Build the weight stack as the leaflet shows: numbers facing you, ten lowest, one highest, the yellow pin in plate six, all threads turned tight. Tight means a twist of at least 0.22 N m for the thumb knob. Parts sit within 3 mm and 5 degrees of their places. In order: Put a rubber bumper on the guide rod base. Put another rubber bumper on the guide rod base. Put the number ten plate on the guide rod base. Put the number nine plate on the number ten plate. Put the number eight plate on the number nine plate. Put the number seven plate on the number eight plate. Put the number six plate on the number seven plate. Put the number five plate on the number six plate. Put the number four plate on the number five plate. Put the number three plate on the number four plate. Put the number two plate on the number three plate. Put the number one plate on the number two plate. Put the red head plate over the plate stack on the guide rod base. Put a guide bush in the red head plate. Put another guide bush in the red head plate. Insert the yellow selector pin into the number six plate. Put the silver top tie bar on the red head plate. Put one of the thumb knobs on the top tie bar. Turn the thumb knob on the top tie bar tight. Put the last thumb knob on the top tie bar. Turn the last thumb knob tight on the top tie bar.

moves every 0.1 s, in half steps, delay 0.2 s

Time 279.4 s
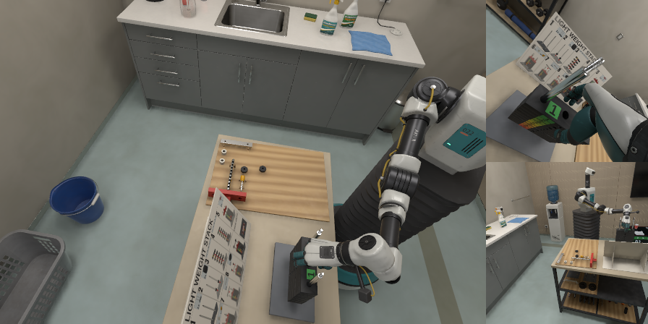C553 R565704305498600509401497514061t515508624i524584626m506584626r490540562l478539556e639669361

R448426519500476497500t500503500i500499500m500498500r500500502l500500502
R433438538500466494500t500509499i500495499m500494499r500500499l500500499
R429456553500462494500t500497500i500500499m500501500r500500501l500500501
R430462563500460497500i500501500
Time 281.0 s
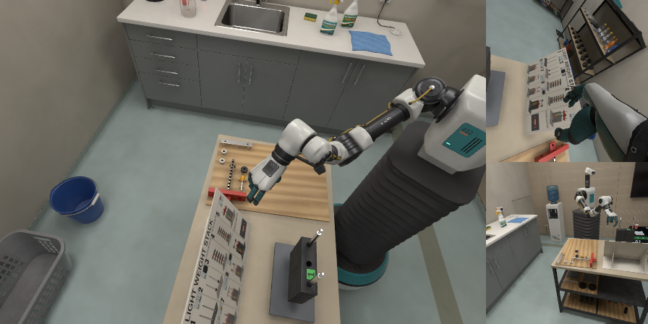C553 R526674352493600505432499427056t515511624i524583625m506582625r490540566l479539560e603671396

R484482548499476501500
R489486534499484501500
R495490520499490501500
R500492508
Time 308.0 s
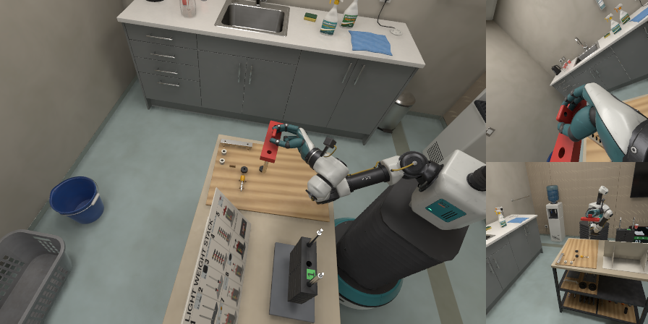C553 R538656395405517525525499597030t514523624i523568625m505569625r490543556l478542551e600721380

R527466426501494501500
R526468425500494503500
R524470420499494501500
R523470419
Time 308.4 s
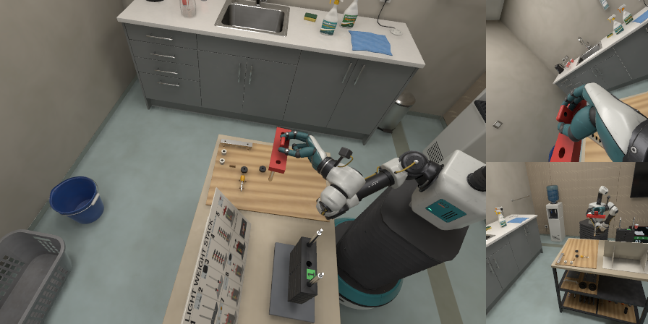C553 R543651381404517522522498598030t514524624i523568625m505569625r490543556l478542551e604718363

R522472418501496501500
R522474415501494501500
R522476415
R520476416
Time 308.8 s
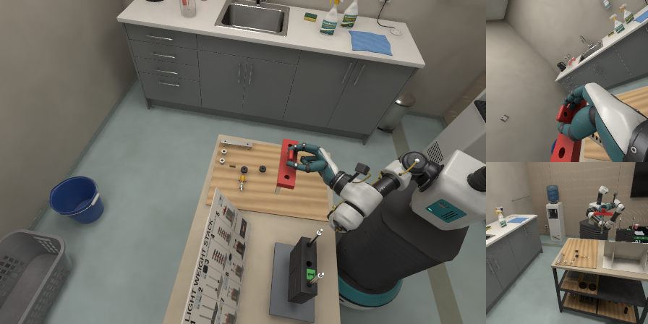C553 R546647364403517519519498598030t514524624i523568625m505569625r490543556l478542551e611713348

R519478418501498501500
R520482416501496501500
R520484416
R522486421
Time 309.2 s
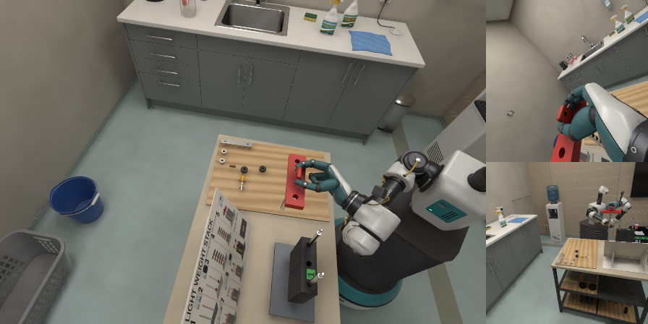C553 R549644346403517517517498599030t514523624i523568625m505569625r490543556l478542551e618707337

R523486425t510532489m501487495
R525490429
R527490432
R529490436
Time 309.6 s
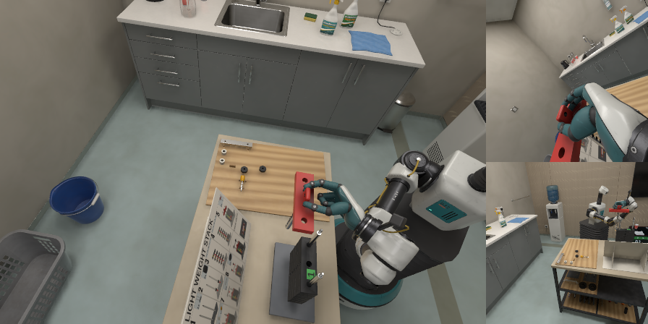C553 R552643329403517516516498599030t514524624i523568625m505569625r490543556l478542551e625701329

R532490442
R535490450
R535492456
R536490466
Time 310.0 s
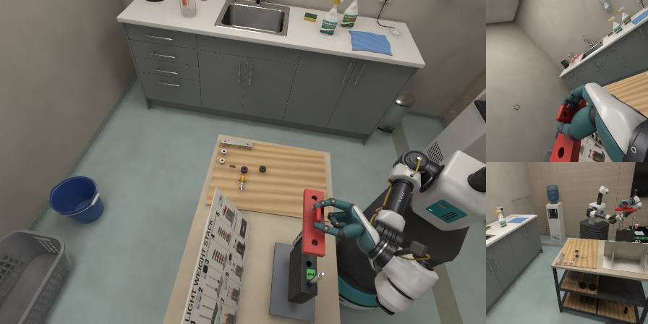C553 R557643316403516516516498599030t515523624i523568625m506569625r490543556l478542551e630696324

R535492473
R532490478
R528490485
R521490493
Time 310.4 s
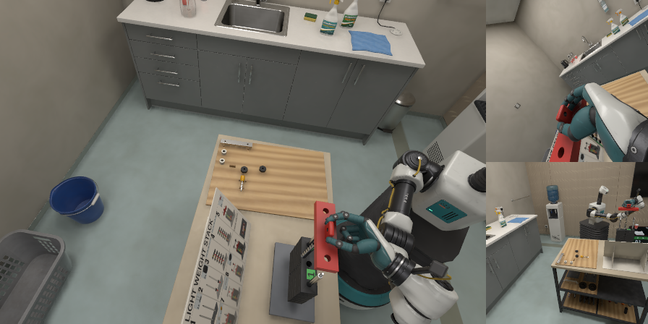C553 R563643308403516516516497599030t515523624i523568625m506569625r490543556l478542551e635693321

R517490497
hold
hold
hold
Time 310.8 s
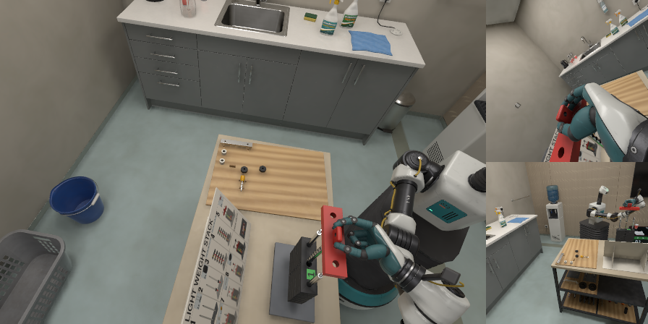C553 R567643305403516516516498599030t515523624i523568625m506569625r490543556l478542551e637692320

hold
hold
hold
R507492504
hold
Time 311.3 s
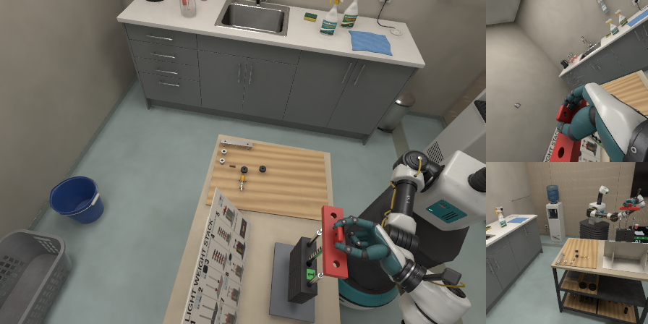C553 R567643305403517516516498599030t515523624i523568625m506569625r490543556l478542551e637692320

hold
hold
R506494500
R507496498
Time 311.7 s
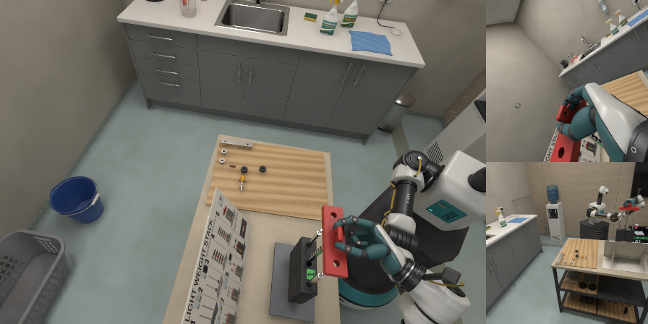C553 R567643305403517516516498599030t515523624i523568625m506569625r490543556l478542551e637693320

R508498497
R510498496
R510498496
R508498497
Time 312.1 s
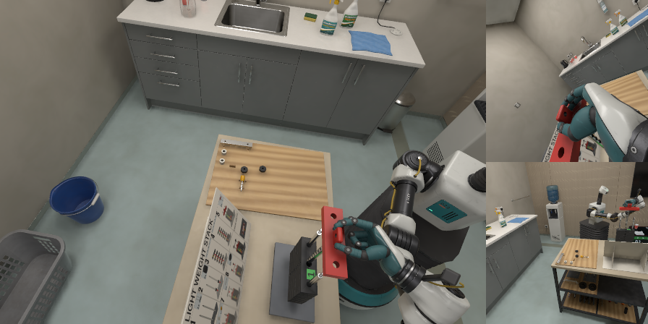C553 R567644305403517516516498599030t515523624i523568625m506569625r490543556l478542551e637693320

R507500498
R507502501
R507504501
R506502503
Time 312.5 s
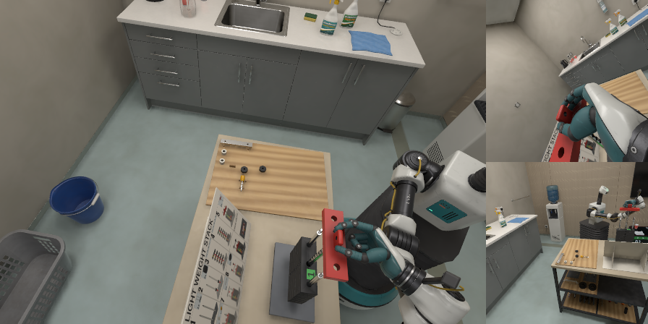C553 R568645304403516516516498599030t515523624i523568625m506569625r490543556l478542551e638694320

R506502503
R507502501
R506500500
hold
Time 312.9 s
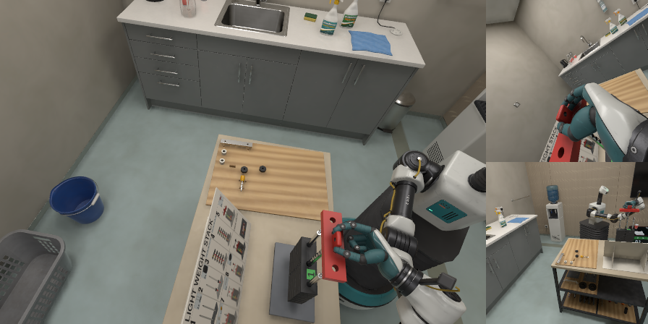C553 R568648304403516516515498599030t515523624i523568625m506569625r490543556l478542551e638696320

hold
hold
R506494503
R504496504497500500500
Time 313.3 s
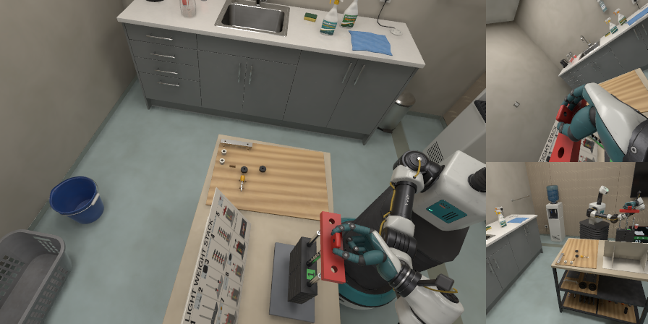C553 R568649304403517516516497599030t515523624i523568625m506569625r490543556l478542551e638697320

R504500504
R503502506497502500500
R503506506499502499500
R502510507
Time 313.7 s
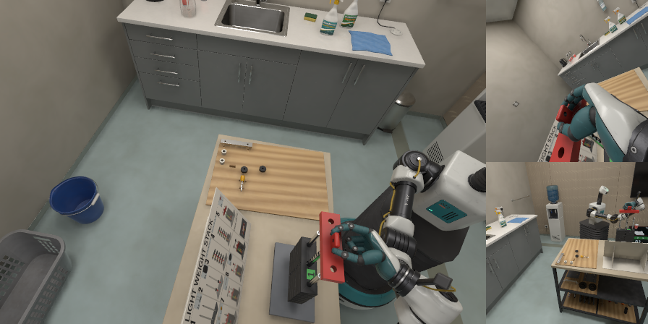C553 R567650304403517516516499599030t515523624i523568625m506569625r490543556l478542551e638698320

R503512506499500499500
R506516503
R507514501
R507514501
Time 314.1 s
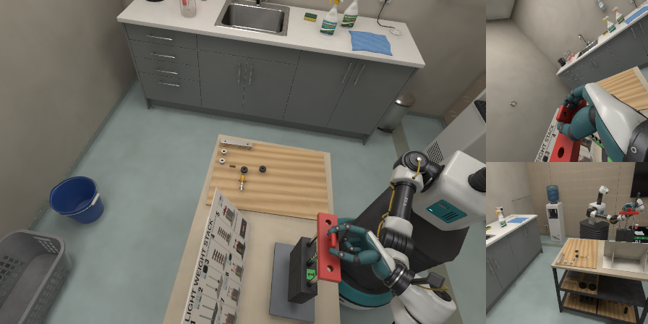C553 R567654305403518516516499599030t515523624i523568625m506569625r490543556l478542551e638701320

R504510501
R504508501
R506506500
R507500501
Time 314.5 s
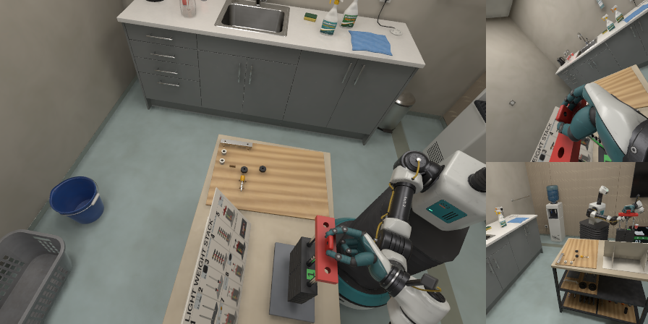C553 R567659305403519516516500599030t515524624i523568625m506569625r490543556l478542551e639704321

R507498501t510532489i498484495
R506496503
hold
hold
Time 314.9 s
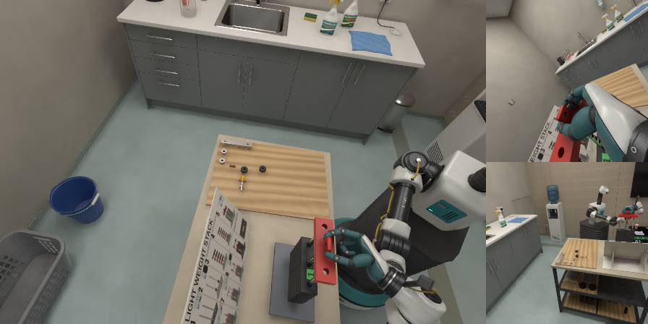C553 R567661305403519516516500599030t515524624i523568625m506569625r490543556l478542551e640706321

R506492500
hold
R507490501499500501500
R507492501
R507494501
R506498503
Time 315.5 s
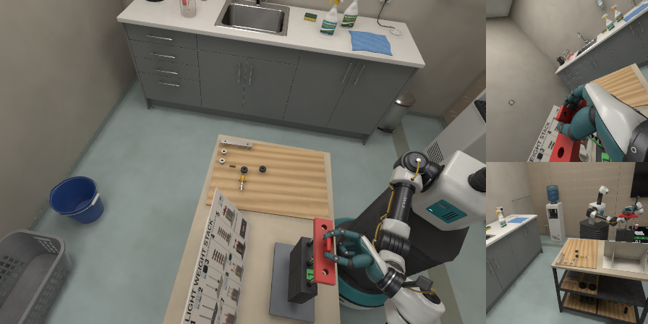C553 R567662305403519516516500599030t515523624i523568625m506569625r490543556l478542551e640707321

R506502503
R506506503
R506508500
R506510500
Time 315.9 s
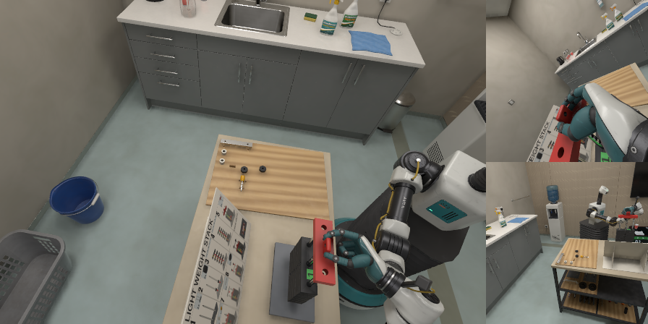C553 R567663306403519516516500599030t515524624i523568625m506569625r490543556l478542551e640708321

R506510500
R506506503
R506504503
R507502501
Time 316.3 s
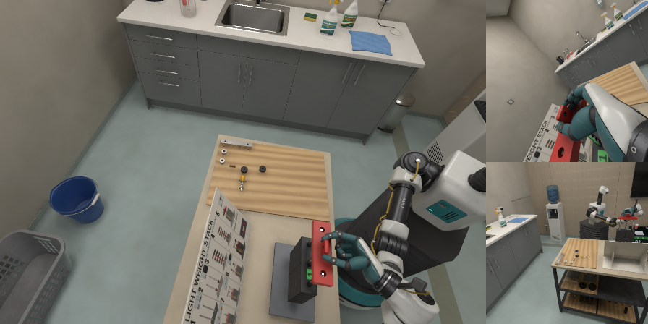C553 R567667305403519516516500599030t515524624i523568625m506569625r490543556l478542551e641711322

R506498500
R506494500
hold
hold
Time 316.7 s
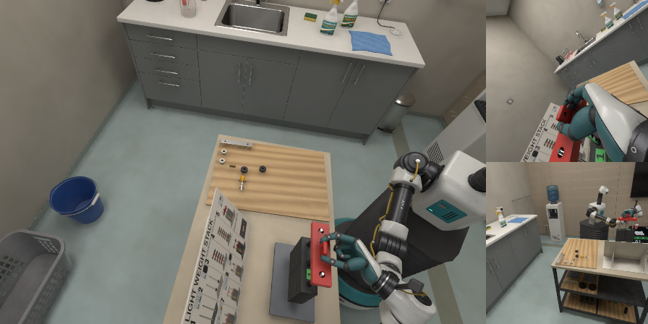C553 R567669305403519516516500599030t515524624i523568625m506569625r490543556l478542551e641712322

hold
R506494503
R506496503
R504502501
R506504500
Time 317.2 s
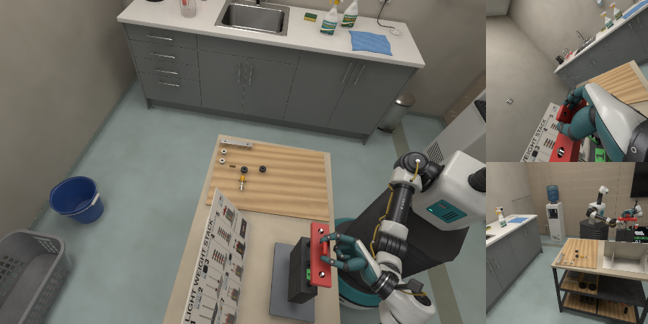C553 R567670305403519516516500599030t515524624i523568625m506569625r490543556l478542551e641713322

R506510500
R507514501
R506518503
R504524501
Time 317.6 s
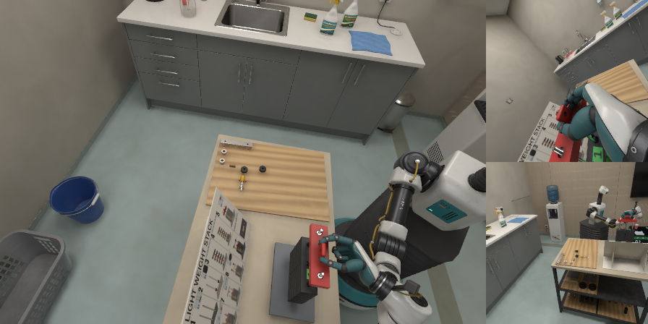C553 R567673305403519516516500599030t515524624i523568625m506569625r490543556l478542551e642715323

R504528501
R504532501
R504530501
R507528501
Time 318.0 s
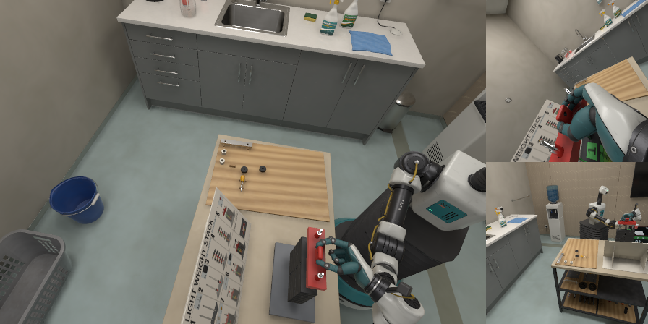C553 R567680305403519516516500599030t515524624i523568625m506569625r490543556l478542551e643719324

R507526501
R504524501
R504520501
R504518501
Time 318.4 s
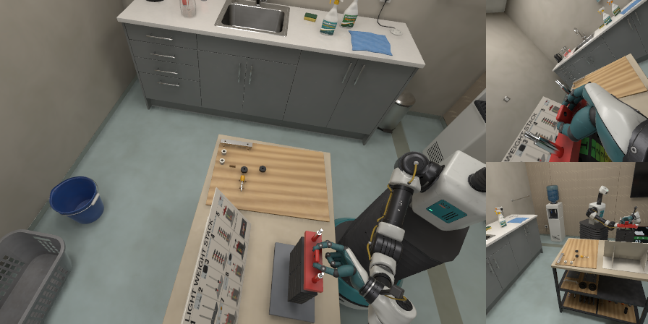C553 R567688306403518516516500599030t515524624i523568625m506569625r490543556l478542551e645724325

R506514500
R506510500
R506506503
R504504501
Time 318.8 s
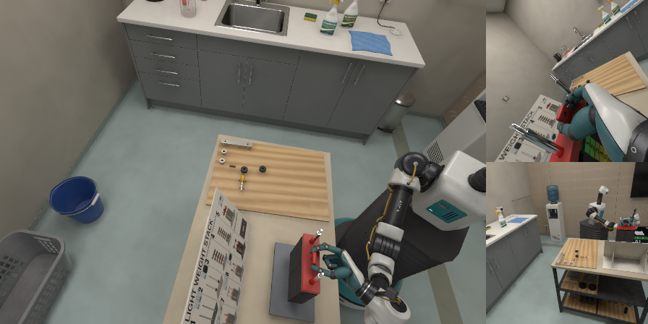C553 R567693305403518516516500599030t515524624i523568625m506569625r490543556l478542551e646727327

R503506500
R503508500t507531489
hold
hold
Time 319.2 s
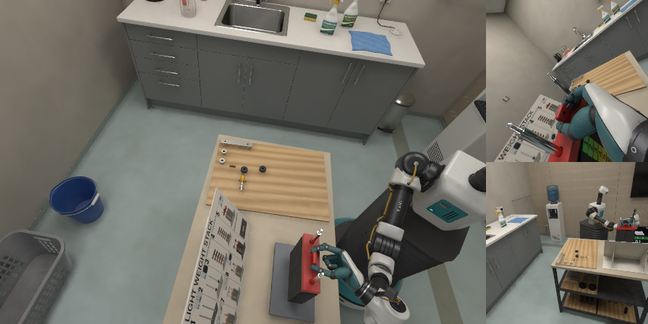C553 R567694306403518516516500599030t517524624i524569625m506569625r490543556l478542551e647728327

hold
R503502500
R503498500t504531489i498485495
R503494500
R503488500
R503480500
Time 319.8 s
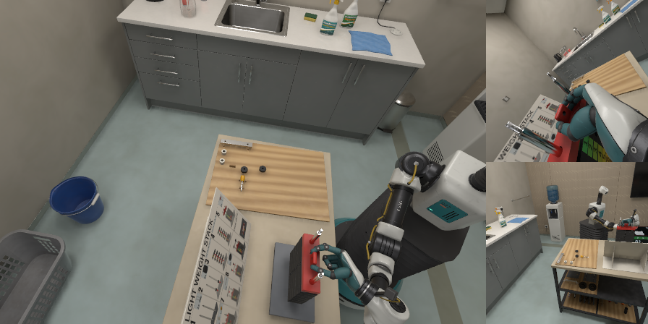C553 R567694306403518516516500599030t517524624i524569625m507569625r490543556l478542551e647728327

R503474500
R504468501
R507464504
R507468504
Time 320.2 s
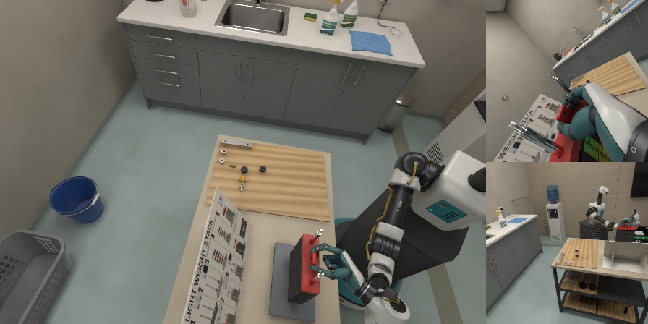C553 R566693305403519516516500599030t514524624i523569625m506569625r490543556l478542551e646727327

R506476503
R506480500
R506482500
hold
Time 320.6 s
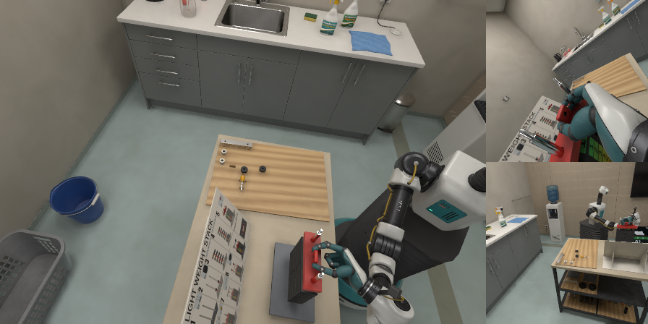C553 R567689306403519516516500599030t514524624i523569625m506569625r490543556l478542551e646725326

hold
R507488501
R508488500501502501500
Rt504531490
R508490500
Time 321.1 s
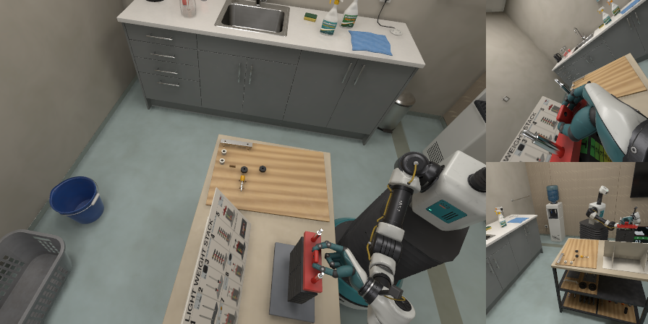C553 R567688305403519516516500599030t514524624i523569625m506569625r490543556l478542551e645724326

R510496501
R510504501
R508510500
R508514500t507531489
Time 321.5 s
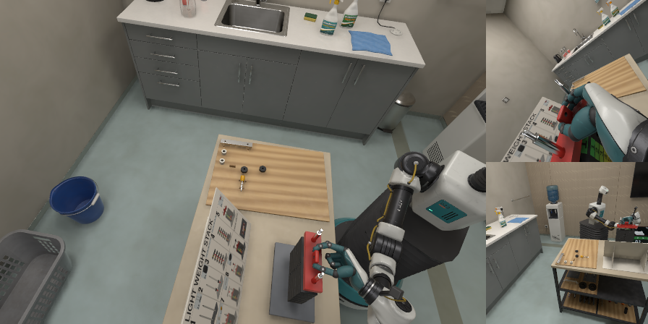C553 R567688305403518517517500598030t512524624i523569625m506569625r490543556l478542551e645724325

R508514500
R508514500
R508510500
R508508500
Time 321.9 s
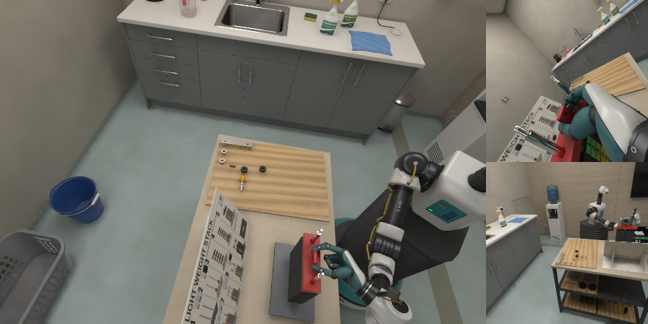C553 R567691305403518517517500598030t512524624i523569625m506569625r490543556l478542551e646726326

R508508500
R508508500
R508508500
hold
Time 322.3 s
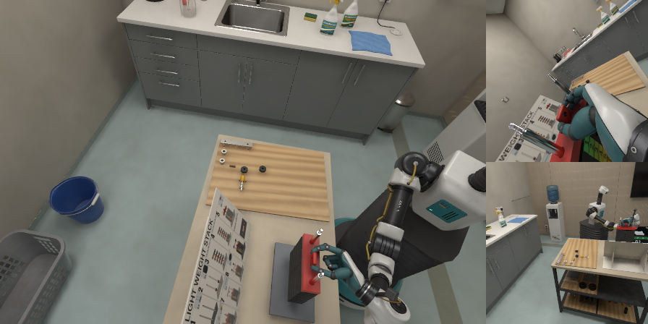C553 R567693305403517517517500599030t514524624i524569625m506569625r490543556l478542551e647727327

hold
R508504500
R508500500
R507496501
R507490501
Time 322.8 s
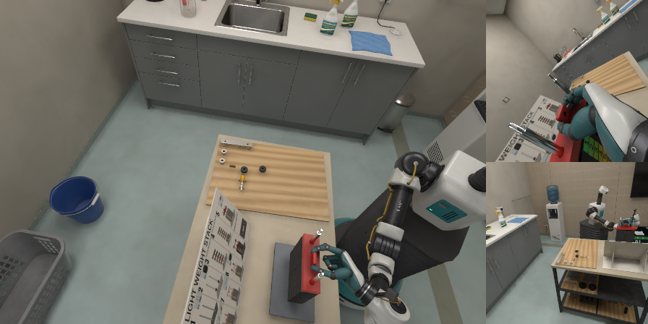C553 R567693305403517517517500599030t514524624i524569625m506569625r490543556l478542551e647727327

R506482500
R506474500
R507470501
R506468503
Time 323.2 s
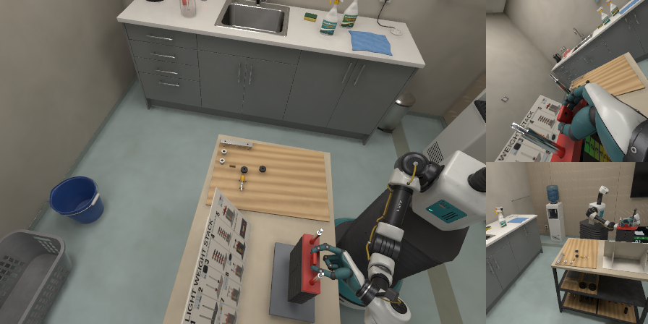C553 R567692305403519517517500598030t512524624i523569625m506569625r490543556l478542551e646726326

R506470503t508531490
R506480503t509532489i499486496m500483494
R503488503t506528491i500495500m500480493
R499504499t503510496i499494499m500493498
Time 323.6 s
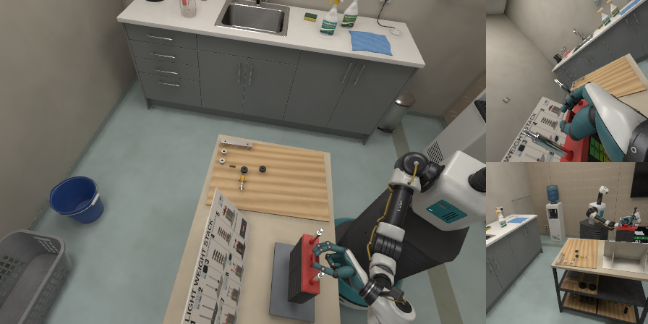C553 R567686305403517517518500598002t514542620i522555621m506563623r490543556l478542551e645724325

Rt499483507i501508503m501508505r500499502l500499502
Rt499488507i501503503m500504505r500497510l501497509
Rt499492506m500502504
R504496501t500502502i500497501m500497501
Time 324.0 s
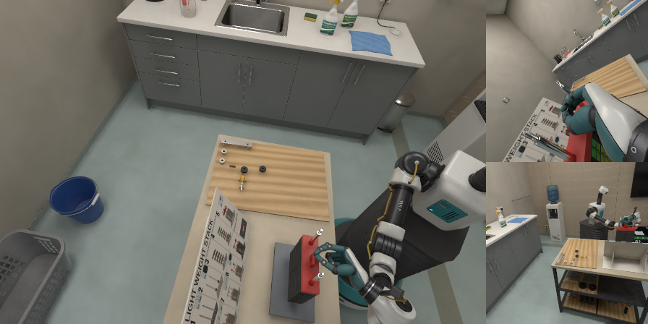C553 R567687305403518517517500598001t515542621i523558624m506558623r490542557l478541552e645723325

Rt501506500i500495500m500495500
Rt500506500i500494500m500495500
R516492498i500494500m500495500
R532486495t500502499
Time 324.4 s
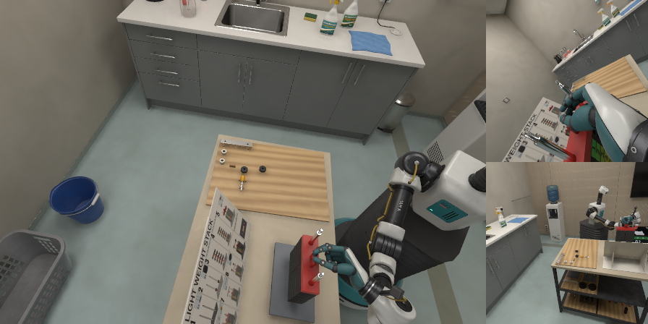C553 R567687306403518517517500598000t515541625i524556626m506556625r490540566l479539560e645723325

R545472499t500497500i500501500m500502500
R548458508499502496500t500487500i501512501m500512500
R536440532498500490500t501482500i501522500m500520500
R516424555497496486500t500479499i500521499
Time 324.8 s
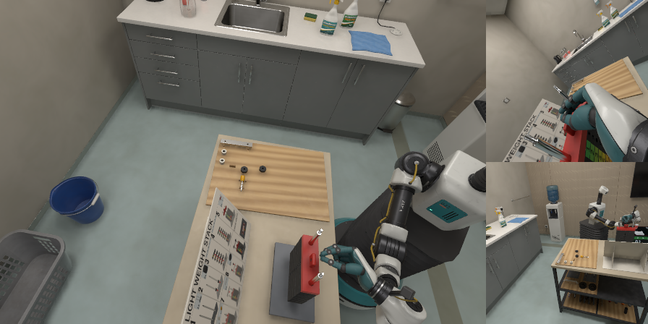C553 R573683305403518517517500599000t515541625i524553626m506554626r490540566l479539560e648723324

R488422572497488483500m500513500
R463432581497482480500
R443458584497476480500t500497500
R433482586498474482500
